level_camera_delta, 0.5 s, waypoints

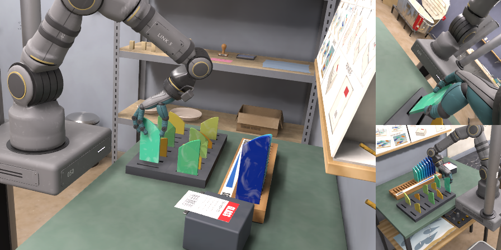R -66 372 975, 0 100 0, -99 0 15, 40, tips 13 11 105, 17 53 104, 3 73 106. Base. Camera 498, 3 34 94, 100 -8 0

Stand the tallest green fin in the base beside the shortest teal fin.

R546451515500568501485t499515498i500500500m501486498 B500500500
